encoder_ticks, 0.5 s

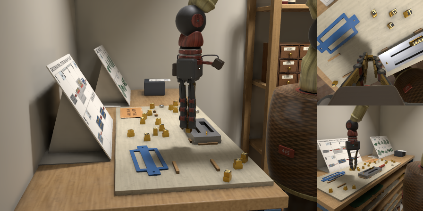R joints 8 19 20 107 1 34 43, 542 -66 935, 1 0 -100, -78 -62 -1, 14. Torso joints 240. Base. Camera 1088 714 1197, -48 -85 -22, -87 50 -1
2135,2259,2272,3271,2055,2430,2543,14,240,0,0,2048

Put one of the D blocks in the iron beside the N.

2211,2215,2293,3318,2046,2410,1822,10,240,0,0,2048
